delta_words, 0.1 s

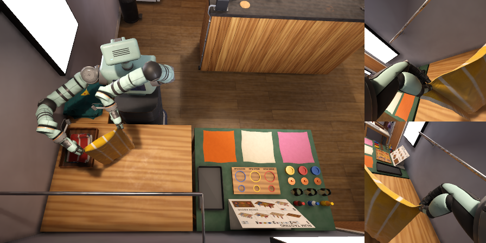R -489 1060 247, 25 97 -2, 60 -17 -78, 0, tips 13 38 102, 16 45 105, 4 43 103. L -311 1061 383, -2 98 -18, -61 13 78, 0, tips 13 -36 103, 18 -47 105, 4 -46 104. Base. Camera 1495, 4 93 37, 100 -4 0

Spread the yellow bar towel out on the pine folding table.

R left 2 up 7 ccw 1t502512494i500489496m500499499 L left 6 up 7 away 5 ccw 1t501495498i499506498m499501499 B500500500
